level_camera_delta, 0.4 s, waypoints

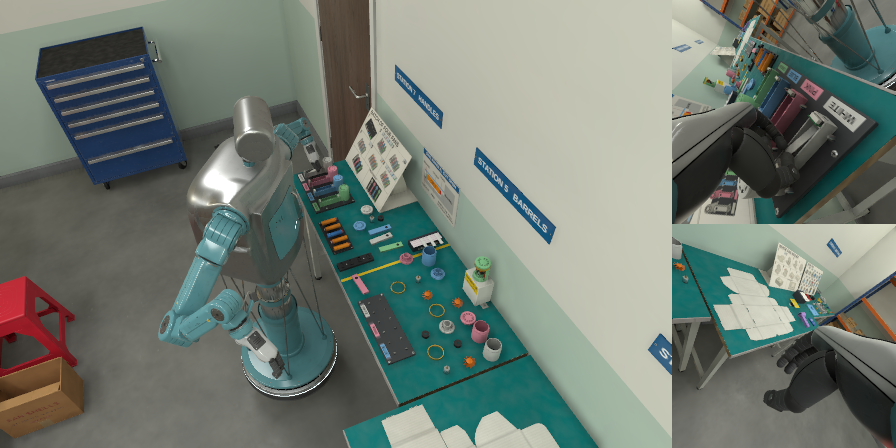R -266 1206 664, 1 100 0, 74 -1 -67, 38, tips 15 20 125, 21 73 125, 4 73 125. L -197 1502 1857, 23 97 9, -33 -1 94, 2, tips 18 -34 106, 18 -57 109, 6 -44 65. Base. Camera 1536, -5 71 70, 100 7 0

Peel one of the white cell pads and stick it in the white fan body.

R500499500500500500501t499499500m500500501 L500501500499499499499t500496497i501504497m500500500 B500499500
